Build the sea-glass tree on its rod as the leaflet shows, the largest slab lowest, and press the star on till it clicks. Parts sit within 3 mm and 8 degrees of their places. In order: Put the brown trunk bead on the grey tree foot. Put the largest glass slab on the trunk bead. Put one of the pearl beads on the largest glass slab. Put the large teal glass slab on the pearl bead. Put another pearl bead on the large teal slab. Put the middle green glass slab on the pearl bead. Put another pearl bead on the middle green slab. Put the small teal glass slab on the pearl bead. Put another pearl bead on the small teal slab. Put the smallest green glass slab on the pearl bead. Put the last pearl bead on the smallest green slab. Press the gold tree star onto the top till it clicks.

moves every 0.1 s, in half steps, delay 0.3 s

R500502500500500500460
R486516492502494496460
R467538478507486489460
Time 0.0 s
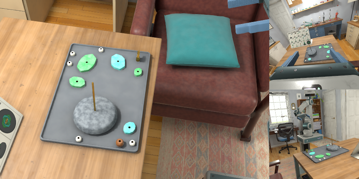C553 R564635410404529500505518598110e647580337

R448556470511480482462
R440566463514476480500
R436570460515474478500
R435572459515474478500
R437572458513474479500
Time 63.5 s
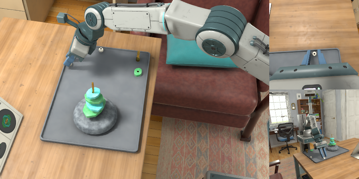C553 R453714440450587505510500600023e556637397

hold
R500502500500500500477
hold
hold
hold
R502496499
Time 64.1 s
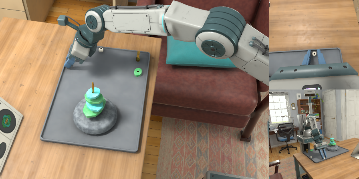C553 R453715440450587505510500600015e556637397

R507470489500496500500
R514440476500494500500
R527426455500488500500
R538428437500482500500
R543428430500480500500
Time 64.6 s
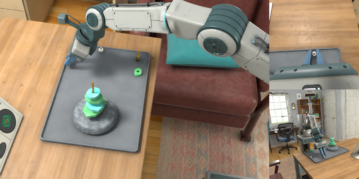C553 R455708437450587503507500600015e558631396

R544428427499480498500e552418475
R542430428499480498500
R542430428499480498500
R543430425499480498500
R544432424500478500500
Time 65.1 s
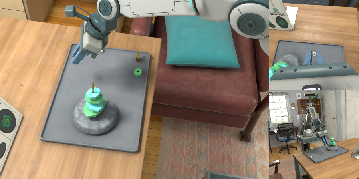C553 R466689419450586495490500600015e570609388

R548446418500478500500
R549460417499478498500
R543480425499480498500
R534496442499484498500
R519504469
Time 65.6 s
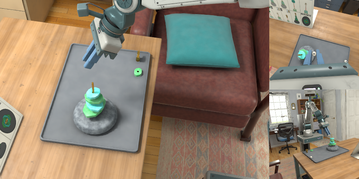C553 R478672398452586486471500596015e585594380

hold
R500502500
hold
R499502498
R486504492
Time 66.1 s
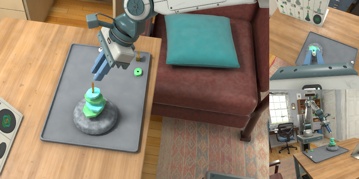C553 R483672390454587482464500593015e589591378

R476508486
R481512488
R493516495
R500516500
R500522500
R500536500
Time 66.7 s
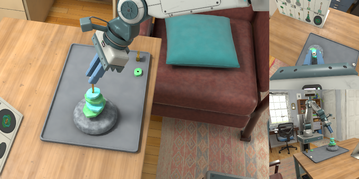C553 R479674388454587482464500593015e586593377

R501548502
R501546502
R500532500
R500520500
hold
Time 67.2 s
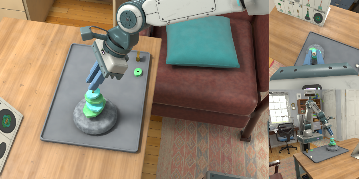C553 R479682388454587482464501593015e583595379

hold
hold
R500500500500498500510
hold
hold
hold
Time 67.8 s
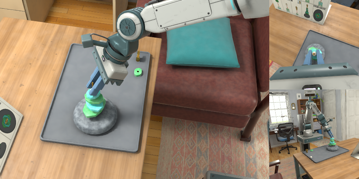C553 R479685388454587482464500593015e582595379

R514494508
R537480520
R554482538502494499500
R557506555503480498500
R551532570504470495500
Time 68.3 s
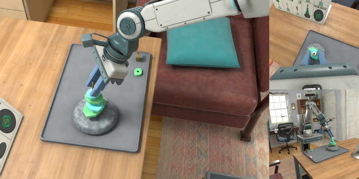C553 R481683389454587482464500593025e585593380

R547544579503466494500
R547546579503466494500e499520563
R549546578504466495500
R549546578504466495509
R546548577505466493500
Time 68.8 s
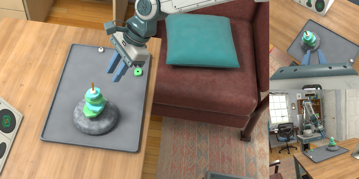C553 R495688406461589475444499583025e588595392

R547548579505468493500
R547548579504468495500
R544542569504470495500
R535534554504476495500
R521522534502486496500
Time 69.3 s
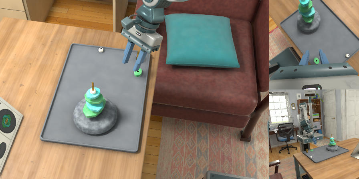C553 R509701429476592468419499559034e587603407

R509510516502494499500
hold
hold
R500502500
hold
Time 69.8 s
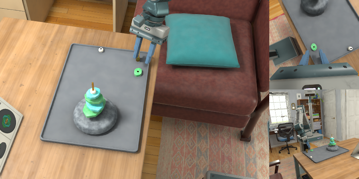C553 R514706437482593467413500549034e586607412

R495514491500502500500
R485536474500506500500
R485550469
R491548480500504500500
R496532493
